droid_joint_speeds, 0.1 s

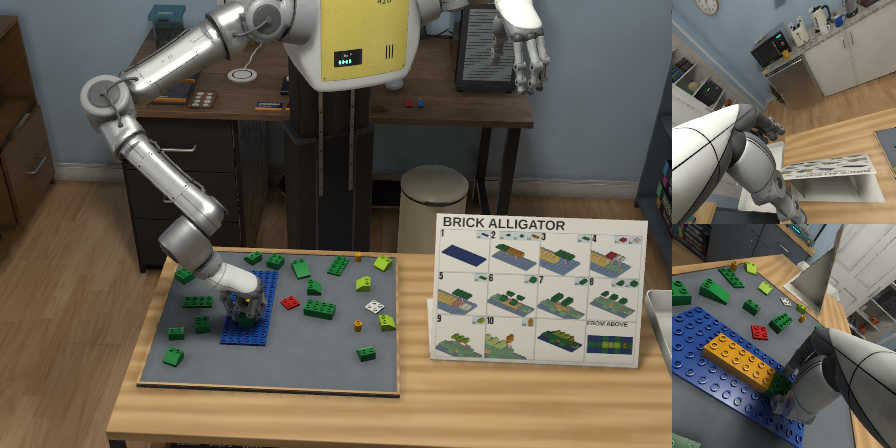R joints 16 74 -44 103 100 -40 -56, 487 -415 35, 2 1 -100, 41 91 2, 13, tips 15 31 134, 16 72 135, 7 48 68, -11 46 60. L joints 98 59 -61 126 79 -95 87, 577 97 553, 0 0 -100, -100 0 0, 104, tips 9 10 133, 25 -112 135, 6 -113 135, -11 -113 131. Torso joints 832. Base. Camera 1781 -711 1222, -76 29 -58, 36 93 1

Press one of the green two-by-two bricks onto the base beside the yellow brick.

[0.01, -0.07, -0.02, -0.08, -0.02, 0.00, -0.04, 1.00, 0.000, 0.000, 0.000, 0.000, 0.000, 0.000, 0.000, 0.000, 0.000, 0.000, 0.000, 0.000, 0.00, -0.02, -0.01, -0.03, -0.01, 0.00, -0.01, 0.00, 0.000, 0.000, 0.000, 0.000, 0.000, 0.000, 0.000, 0.000, 0.000, 0.000, 0.000, 0.000, -0.001, 0.000, 0.000, 0.00]
